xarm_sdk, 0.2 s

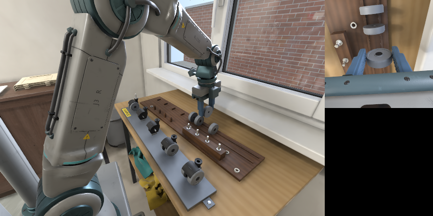R 553 149 103, 14 2 -99, 98 13 14, 49. Camera 161 -264 407, 37 80 -47, 90 -43 -3
arm.set_servo_cartesian([553.3, 148.7, 103.3, 171.9, 0.0, 97.7])
arm.set_gripper_position(377)

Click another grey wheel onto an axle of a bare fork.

arm.set_servo_cartesian([533.6, 158.0, 148.5, 172.4, 0.1, 97.0])
arm.set_gripper_position(276)
